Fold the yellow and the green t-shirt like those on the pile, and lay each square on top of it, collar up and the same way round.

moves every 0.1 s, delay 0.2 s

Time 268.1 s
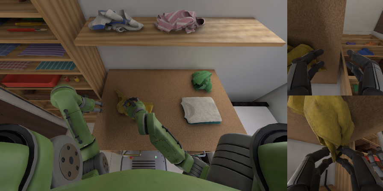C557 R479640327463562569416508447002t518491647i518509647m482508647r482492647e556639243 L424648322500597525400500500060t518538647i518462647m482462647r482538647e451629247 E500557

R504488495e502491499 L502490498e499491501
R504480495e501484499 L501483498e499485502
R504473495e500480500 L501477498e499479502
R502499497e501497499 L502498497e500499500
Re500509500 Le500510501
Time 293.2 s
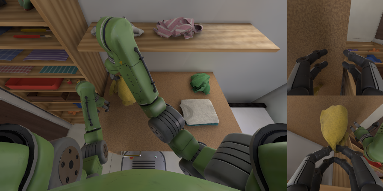C557 R467597345478591535420504441000t518490648i518506647m482503645r482494647e519592280 L426673334500600505400500500040t518528647i518472647m482472647r482527647e447633259 E500557

hold
hold
hold
hold
hold
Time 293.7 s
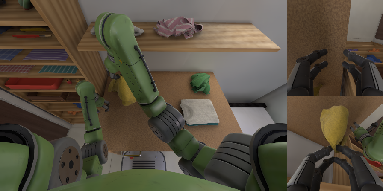C557 R468595344478591535420504441000t518490648i518507647m482503645r482494647e519592280 L426672334500600505400500500040t518528647i518472647m482472647r482527647e447633259 E500557

hold
hold
hold
hold
hold
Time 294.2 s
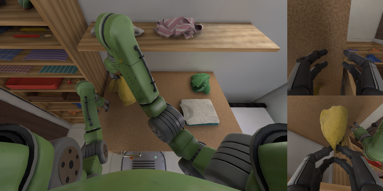C557 R468595344478591535420504441000t518490648i518507647m482503645r482494647e519592280 L426672334500600505400500500040t518528647i518472647m482472647r482527647e447633259 E500557

hold
hold
hold
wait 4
R509498487501501501500
R514509480502501501500
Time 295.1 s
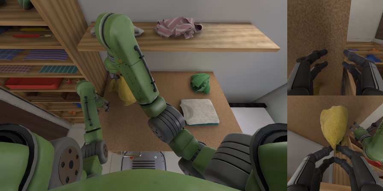C557 R468595344478591535420504441000t518490648i518507647m482503645r482494647e519592280 L426672334500600505400500500040t518528647i518472647m482472647r482527647e447633260 E500557

R516515476503502501500e511527485 Le500492500
R515517476503502501500
R514520477502502501500
R514522479501502501500
R514522480501502501500
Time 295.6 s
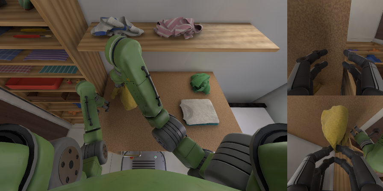C557 R473605337477588540418505443000t518490648i518507647m482503645r482494647e525608273 L426673335500600505400500500040t518528647i518472647m482472647r482528647e447631260 E500557

R513522480501502500500e516521481
R513524484499502499500e518514482
R512525489497502499500e517508486
R512525492496502499500
R511527492496502499500
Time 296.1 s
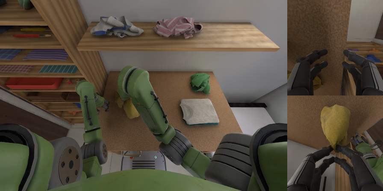C557 R478619329477588542416504446000t518491648i518507647m482503645r482494647e533619264 L426672335500600505400500500040t518528647i518472647m482472647r482528647e446631260 E500557

R511527493496502499500
R511528493496502499500
R511528493496502499500
R511528493496502499500
R511528493496502499500
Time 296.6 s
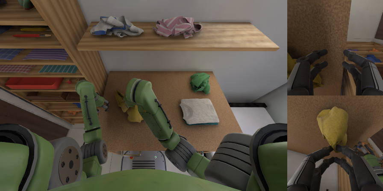C557 R483634327480590537414502448000t518491648i518507647m482503645r482494647e538627260 L425672335500600505400500500040t518528647i518472647m482472647r482528647e446631261 E500557

R511529493496503499500
R510530493497503499500
R510529493497502499500
R512527490496503499500
R513526488495504498500
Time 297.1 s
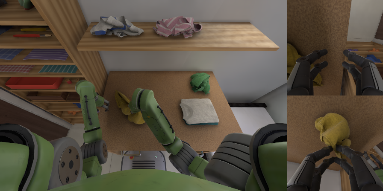C557 R489651324483593532412500452000t518491648i518507647m482503645r482494647e543634255 L425672335500600505400500500040t518528647i518472647m482472647r482528647e446631261 E500557

R513525487495505498500
R513526486496505498500
R513525486496505498500
R512523487496504498500i500464475r500535475
R509515491497502498500t501521488i500472483m500477485r500527483
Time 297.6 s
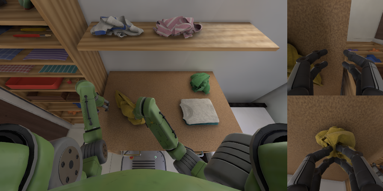C557 R494664319487595527409500459000t518491648i518507647m482503645r482494647e548638249 L425672335500600505400500500040t518528647i518472647m482472647r482528647e446631261 E500557

R505507494t501507495i500491494m500495496r500509494
Rt501497499i500504499m500508501r500495499
Rt501496500i500506500m500509501r500493500
Rt501495501i500505500
hold
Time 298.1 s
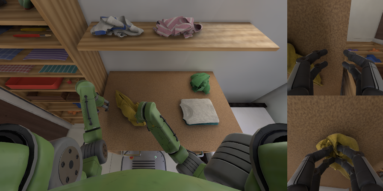C557 R497669316490596524408500461003t518490646i518509646m482507646r482492646e550638247 L425672335500600505400500500040t518528647i518472647m482472647r482528647e446631261 E500557

Rt500499500i500501500
Rt500498500i500502500m500503500r500497500
R500499499t500496500i500504500m500505500r500495500
hold
hold
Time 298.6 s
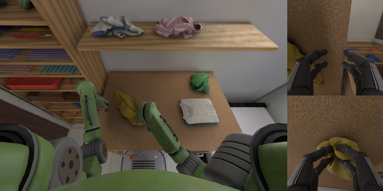C557 R497669316490597524408500461013t518485647i518515647m482514646r482486646e550638247 L425672336500600505400500500040t518528647i518472647m482472647r482528647e446631261 E500557

hold
hold
Rt500498500i500502500m500503500r500497500
Rt500495500i500505500m500506500r500494500
Rm500505500r500495500
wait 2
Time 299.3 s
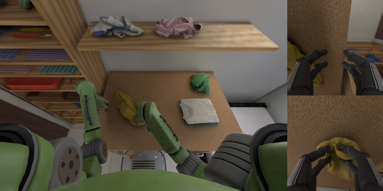C557 R497669316490597524408500461025t518479647i518520647m482521646r482479646e550638248 L425672336500600505400500500040t518528647i518472647m482472647r482528647e446631261 E500557

hold
Rt500498500i500503500m500502500r500498500
Rt500495500i500506500m500505500r500495500
Ri500505500m500505500r500495500
hold
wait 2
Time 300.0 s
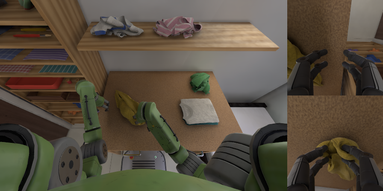C557 R497669316490597524408500461039t518473647i518528647m482528646r482473646e550638248 L425672336500600505400500500040t518528647i518472647m482472647r482528647e446631261 E500557

Rt500498500i500502500m500502500r500498500
Rt500494500i500505500m500505500r500494500
Rm500505500r500495500
hold
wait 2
R502499499t500498500i500503500m500503500r500497500
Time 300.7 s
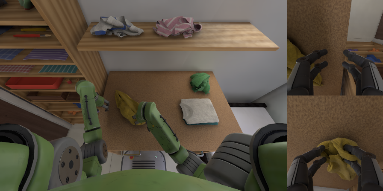C557 R497669316490597524408500461050t518467647i518532647m482532646r482468646e550638248 L425672336500600505400500500040t518528647i518472647m482472647r482528647e446631261 E500557

R507493500499502500500t500496500i500505500m500504500r500495500
R513487501499503500500t500498500i500503500m500502500r500497500
R516484502499503499500t500494500i500506500m500507500r500494500
R517485502499502499500t500498500i500502500m500503500r500498500
R517484502499502499500t500493500i500507500m500507500r500493500
R517484501499503499500t500498500i500503500m500502500r500497500
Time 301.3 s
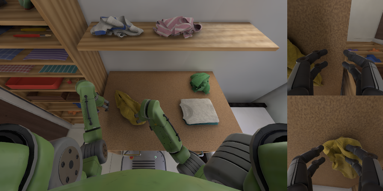C557 R502664317491597523407500464060t518462647i518538647m482538646r482462646e550636247 L425672336500600505400500500040t518528647i518472647m482472647r482528647e446631261 E500557

R516484501498503499500t500493500i500507500m500507500r500493500
R516485502498503499500t500498500i500503500m500503500r500497500
R517485502499503499500t500493500i500507500m500508500r500493500
R516485502499503500500t500492500i500509500m500509500r500491500
R510490500
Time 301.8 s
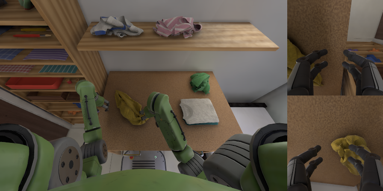C557 R511656318493598521405500469073t518455647i518544647m482544647r482456646e550631247 L425672336500600505400500500040t518528647i518472647m482472647r482528647e446631261 E500557

hold
hold
R500500500
R501500500 L501499499t500502500i500497500m500497500r500503500
R504501501500500499500 L503495499501498500500t500504500i500495500m500495500r500505500
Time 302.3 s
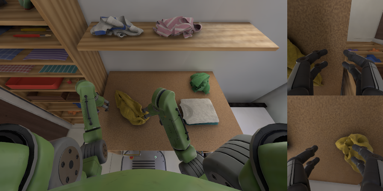C557 R514653319493598520404499471089t518448647i518553647m482553647r482447647e549629247 L425672336500600505400500500040t518528647i518472647m482472647r482528647e446631262 E500557

R508501503499500499500 L506490499501496500500t500502500i500497500m500497500r500503500
R510501504498500499500 L508488500501495500500t500506500i500494500m500494500r500507500
R510501504 L509488500501495500500t500502500i500497500m500498500r500503500
R509501504499500499500 L509488500501495501500t500507500i500493500m500493500r500507500
R509502504499500499500 L508488499501495501500t500502500i500498500m500497500r500502500
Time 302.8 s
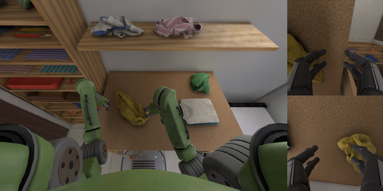C557 R517653320495598518404500471089t518448647i518553647m482553647r482447647e549628248 L428668336500600507400500494051t518534647i518467647m482467647r482533647e447629261 E500557

R509502504499500499500 L508488500502494500500t500507500i500493500m500493500r500507500
R509501504499500500500 L508488500502494499500t500502500i500497500m500497500r500502500
R509501504498500500500e499493502 L508488500501495500500t500507500i500493500m500493500r500507500e501497499
R509501504t500499500i500501500m500501500r500499500 L509489500501495500500t500502500i500497500m500497500r500502500
R509501504499500499500 L513493502500493500500t500507500i500493500m500493500r500507500
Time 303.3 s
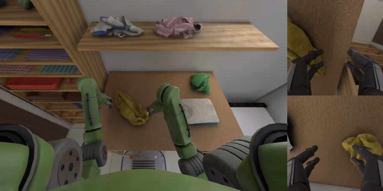C557 R522654323495599516404500471089t518448647i518553647m482553647r482447647e548627249 L432662336498600509401500484063t518540647i518460647m482460647r482539647e447626260 E500557

R508500503t500498500i500502500m500502500r500498500 L516498503499492499500t500502500i500497500m500497500r500503500
R507499502 L518499504499492499500t500507500i500493500m500493500r500508500
R507499502 L519500504500491499500t500503500i500497500m500497500r500503500
R507499502m500501500r500499500 L519499504500491500500t500507500i500493500m500493500r500507500
R507499502t500499500i500501500m500502500r500498500 L519499504499491500500t500502500i500497500m500497500r500503500
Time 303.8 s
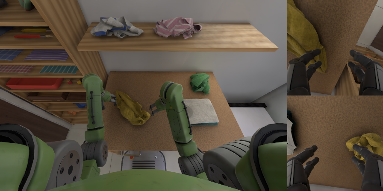C557 R526655325496599514404500471093t518446647i518554647m482554647r482446647e548626249 L440660338497600508404500471079t518548647i518453647m482453647r482547647e448625261 E500557

R507500502 L518499505499492499500t500507500i500493500m500493500r500507500
R507500503t500498500i500502500 L518500504499492499500t500501500i500498500m500498500r500502500
R506500503m500501500 L518499504500491499500t500506500i500494500m500494500r500506500
R506499502i500502500m500502500r500499500 L519499504500491499500t500501500i500499500m500499500r500501500
R507499502 L519499504499492499500t500506500i500494500m500494500r500506500
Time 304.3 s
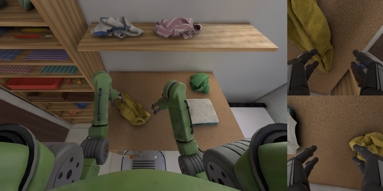C557 R530655327496599514404500471095t518444647i518556647m482556647r482444647e548626250 L449660341497600506410500456092t518554647i518446647m482446647r482554647e450622264 E500557

R507499502t500498500i500502500r500498500 L519499504499492499500t500502500i500498500m500498500r500502500
R507499503 L518499505499491500500t500507500i500493500m500493500r500507500
R506500503 L517500505499492500500t500501500i500498500m500498500r500502500
R504500501 L513505505499495499500t500506499i500493499m500494499r500507499
L509511505499498498500t500502499i500498499m500498499r500502499
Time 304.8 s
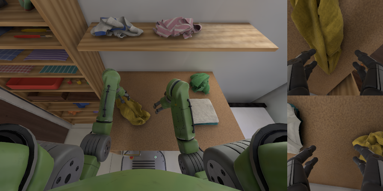C557 R533655329496599514404500471100t518442647i518558647m482557647r482442647e548626251 L459660343496600504419499442106t518561647i518439647m482439647r482561647e452619268 E500557

L506513505499500498500t500507500i500493500m500493500r500507500
L505513504499501498500t500501500i500499500m500499500r500501500
L505513505499500498500t500505500i500495500m500495500r500505500
L505513505499500499500t500506500i500493500m500493500r500507500
L504512503t500507500m500492500
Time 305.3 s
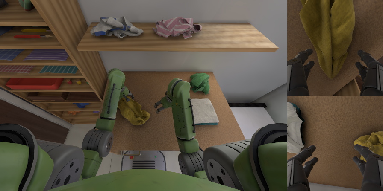C557 R534655329496599514404500471100t518442647i518558647m482557647r482442647e548626251 L464667347499600501420500440118t518567647i518433647m482434647r482567647e453621272 E500557

L502510500
L500510499
L499510499
L499510499500500499500
L500510499
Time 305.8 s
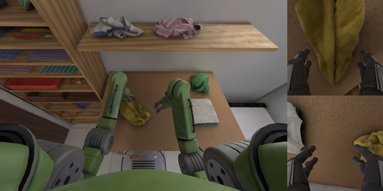C557 R534655329496599514404500471100t518442647i518558647m482557647r482442647e548626251 L465673348499600500420499440126t518574647i518426647m482426647r482574647e453623272 E500557

L500510499
L500510499
L500510499
L500509499
hold
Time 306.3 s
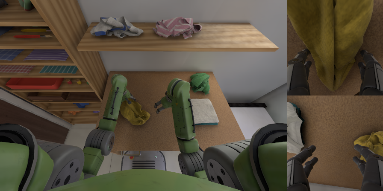C557 R534655329496599514404500471100t518442647i518558647m482557647r482442647e548626251 L465678348500600500420500440126t518574647i518426647m482426647r482574647e453625272 E500557

L500501499
hold
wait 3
L499500500
hold
L499500500
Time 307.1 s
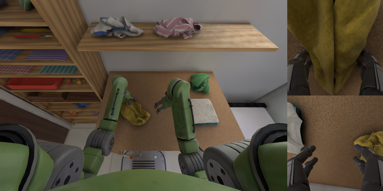C557 R534655329496599514404500471100t518442647i518558647m482557647r482442647e548626251 L465680348500600500420500440126t518574647i518426647m482426647r482574647e453626272 E500557

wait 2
Lt500497500i500502500m500503500r500498500
Lt500496501i500506502m500506502r500494502
Lt500499500i500501500m500501500r500499500
Lt500497501i500505502m500505502r500495502
Lt500491502i500513503m500513503r500487503
Lt500497499i500502499m500502499r500498499
Lt500495501i500508501m500508501r500492501
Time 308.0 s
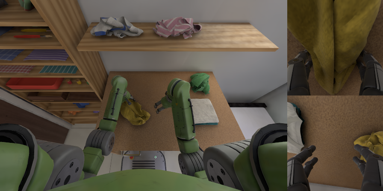C557 R534655329496599514404500471100t518442647i518558647m482557647r482442647e548626251 L464681348500600500420500440122t518569648i518431648m482431648r482569648e453626272 E500557

Lt500485502i500522502m500522502r500478502
Lt500476502i500535501m500535501r500465501
Lt500480500
Lt500491498i500513497m500513497r500487497
Lt500500498i500500498m500500498r500499498
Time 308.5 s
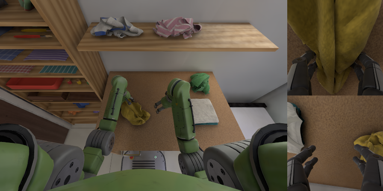C557 R534655329496599514404500471100t518442647i518558647m482557647r482442647e548626251 L464680348500600500420500440070t518546650i518461651m482461651r482540651e453626272 E500557

Lt500509499i500486499m500487499r500513499
Lt500517499i500475499m500475499r500524499
Lt500517498i500474498m500473498r500526498
Li500482498m500479498
Lt500505499m500491498
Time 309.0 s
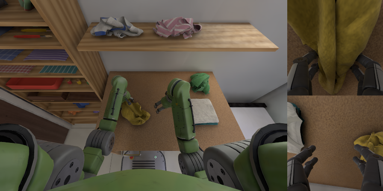C557 R534655329496599514404500471100t518442647i518558647m482557647r482442647e548626251 L464681348500600500420500440088t518554648i518451648m482451648r482549648e453626272 E500557

Lm500497499
hold
hold
hold
Lt500497500i500501500m500502500r500499500
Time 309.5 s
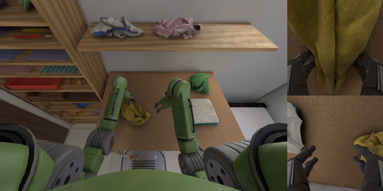C557 R534655329496599514404500471100t518442647i518558647m482557647r482442647e548626251 L464681348500600500420500440108t518562646i518438647m482438646r482561647e453626272 E500557

Lt500492501i500507501m500508501r500493501
Lt500497500i500501500m500502500r500498500
Lt500497500i500504500m500504500r500496500
Lt500494501i500512501m500513501r500487501
Lt500502500i500500499m500501500r500499500
Lt500499500i500503500m500504500r500496500
Lt500502499i500496499m500495499r500505499
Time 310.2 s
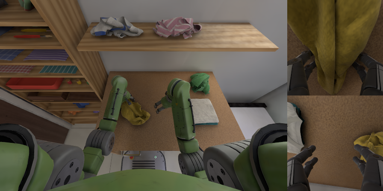C557 R534655329496599514404500471100t518442647i518558647m482557647r482442647e548626251 L464681348500600500420500440090t518554647i518448648m482449647r482551647e453626272 E500557

Lt500497500i500501500m500500499r500501500
Lt500497500i500505500m500505500r500496500
Li500501500m500502500r500499500
Lt500497500i500503500m500504500r500498500
Lt500488500i500515500m500516500r500485500
Lt500480499i500527498m500528498r500473498
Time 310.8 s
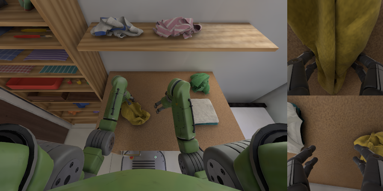C557 R534655329496599514404500471100t518442647i518558647m482557647r482442647e548626251 L464681348500600500420500440088t518552647i518448647m482450647r482551647e453626272 E500557

Lt500474496i500536493m500536493r500464493
Lt500481496i500525494m500525494r500476494
Lt500491498i500511497m500510497r500490497
Lt500506502i500492503m500491503r500508503
Lt500517503i500477505m500476505r500523505
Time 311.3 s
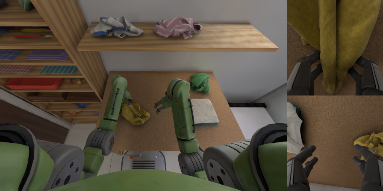C557 R534655329496599514404500471100t518442647i518558647m482557647r482442647e548626251 L464681348500600500420500440024t518524643i518484642m482486641r482516642e453626272 E500557

Lt500519502i500474504m500472504r500526504
hold
hold
hold
hold
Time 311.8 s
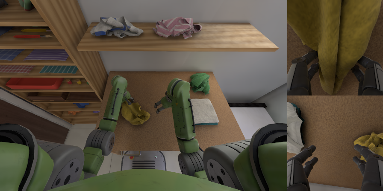C557 R534655329496599514404500471100t518442647i518558647m482557647r482442647e548626251 L464681348500600500420500440069t518543646i518458647m482458646r482542647e453626272 E500557

Lt500497500i500503500m500503500r500497500
Lt500491500i500512499m500512499r500489499
Lt500486499i500520497m500520498r500480497
Lt500486498i500519497m500519497r500481497
Lt500490498m500513498
Lt500494500i500505500m500506500r500495500
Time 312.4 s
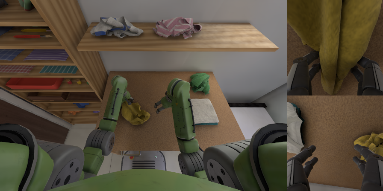C557 R534655329496599514404500471100t518442647i518558647m482557647r482442647e548626251 L464681348500600500420500440040t518530645i518474644m482473645r482526644e453626272 E500557

Li500501501m500501501r500499501
Lt500503502i500495502m500495502r500505502
Lt500508501i500489502m500489502r500510502
Lt500509501i500488502m500488502r500512502
Li500491501m500491501
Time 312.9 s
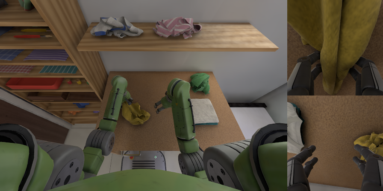C557 R534655329496599514404500471100t518442647i518558647m482557647r482442647e548626251 L464681348500600500420500440039t518529646i518474646m482474646r482527646e453626272 E500557

hold
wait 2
Lt500498500i500503500m500503500r500497500
Lt500492499i500512498m500512498r500488498
Lt500486497i500520495m500520495r500480495
Lt500486497i500519495m500519495r500481495
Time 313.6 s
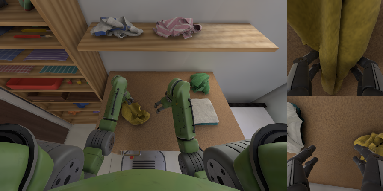C557 R534655329496599514404500471100t518442647i518558647m482557647r482442647e548626251 L464681348500600500420500440047t518532646i518469646m482469646r482531647e453626272 E500557

Li500512497m500512497r500488497
Lt500496501i500503501m500503501r500496501
Lt500499501r500500502
Lt500502501i500495502m500495502r500505502
Lt500506501i500491502m500491502r500509502
Lt500507502i500490503m500490503r500511503
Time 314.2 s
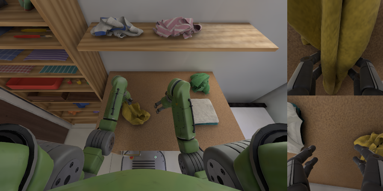C557 R534655329496599514404500471100t518442647i518558647m482557647r482442647e548626251 L464681348500600500420500440018t518519645i518485644m482485644r482515644e453626272 E500557

Li500493502r500508502
Lm500496501
Lt500499500i500502500m500502500r500497500
Lt500494499i500509498m500509498r500490498
Lt500489497i500515495m500516495r500484495
